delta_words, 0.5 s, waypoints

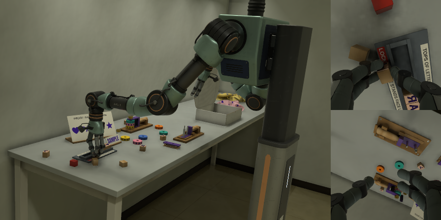R 187 325 1928, -30 91 30, -14 27 -95, 38, tips 0 -28 146, 12 27 147, -12 27 147. L -263 549 1477, 0 100 0, -66 0 75, 12, tips 0 15 144, 12 -12 145, -12 -16 147. Base. Camera 1346, 2 22 97, 100 -8 0

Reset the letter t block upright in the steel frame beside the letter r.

R open 1t500500500i500500500m500500500 L up 6 near 1 close 12t500492497i500503499m500510497 B500500500
